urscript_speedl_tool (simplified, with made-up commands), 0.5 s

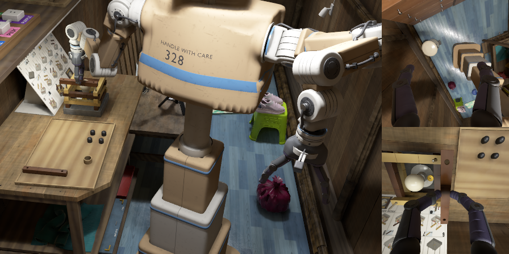R -431 914 1616, -2 100 0, -5 0 -100, 13, tips 0 -15 145, 0 15 146. L 290 646 695, 0 100 0, -92 0 40, 126, tips 0 75 146, 0 -74 147. Base. Camera 1113, 4 57 82, 100 -7 0

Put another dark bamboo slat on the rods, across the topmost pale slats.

right: speedl(in_tool([-0.002, -0.049, 0.015, 0.00, 0.00, 0.00]), a=5)
right: rq_move(255)
right: set_thumb([0.000, 0.000, 0.000])
right: set_index([0.000, 0.000, 0.000])
left: speedl(in_tool([-0.001, 0.000, 0.000, 0.00, 0.00, 0.00]), a=5)
left: rq_move(0)
left: set_thumb([0.000, 0.000, 0.000])
left: set_index([0.000, 0.000, 0.000])
set_base([0.000, 0.000, 0.000])
